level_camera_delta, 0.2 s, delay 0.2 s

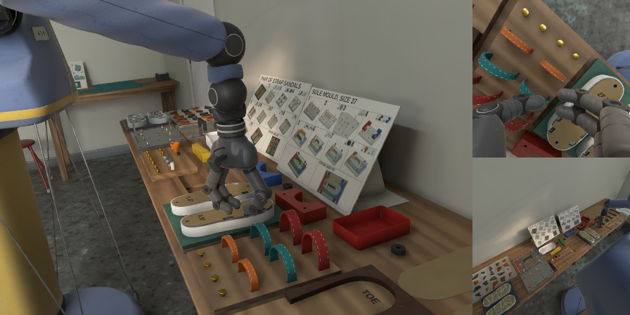R -30 400 820, 0 100 0, -82 0 57, 19, tips 0 -22 158, 15 19 160, -15 19 160. Base. Camera 474, -3 32 95, 100 9 0

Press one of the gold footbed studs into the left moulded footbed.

R450505440500466500499t500501500i500499500m500501500 B500500500
